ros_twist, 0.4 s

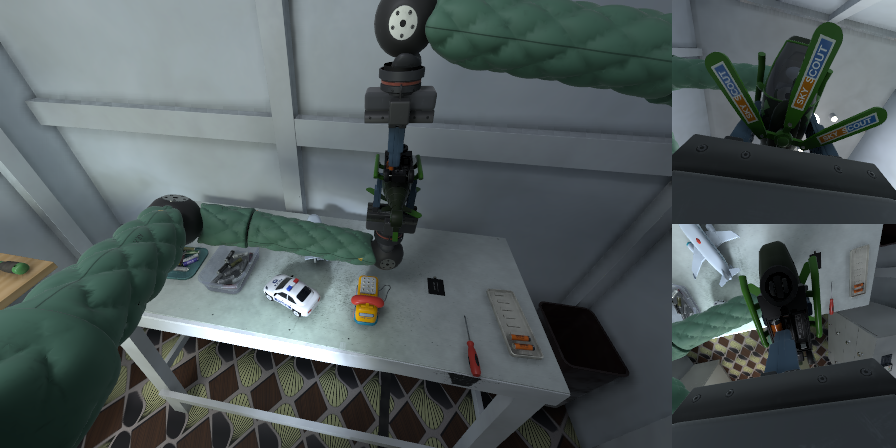R 635 -17 452, -2 -6 -100, 0 -100 6, 0. L 652 -29 395, 0 1 100, -1 100 -1, 57. Base. Head 9 39. Camera 149 13 685, 76 13 -64, 16 -99 0

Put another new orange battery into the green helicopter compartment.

right_twist: {linear: {x: 0.001, y: -0.001, z: 0.052}, angular: {x: 0.00, y: 0.00, z: -0.01}}
right_gripper: {position: 0.000}
left_twist: {linear: {x: 0.001, y: -0.001, z: -0.001}, angular: {x: 0.00, y: 0.00, z: 0.00}}
left_gripper: {position: 0.047}
cmd_vel: {linear: {x: 0.000, y: 0.000}, angular: {z: 0.000}}
head: {pan: 0.00, tilt: 0.00}
